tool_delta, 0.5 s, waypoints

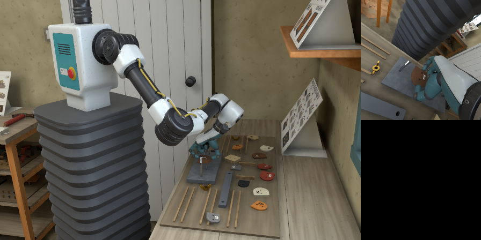R 75 613 1290, 0 100 0, -97 0 23, 31, tips 16 16 108, 16 78 108, 6 45 63, -10 43 57, -22 42 51. Base. Camera 1486, -1 32 95, 100 4 0

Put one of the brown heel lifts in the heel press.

R500500534500500500485t500503500i500496499m500500500r500499500l500500501 B500500500
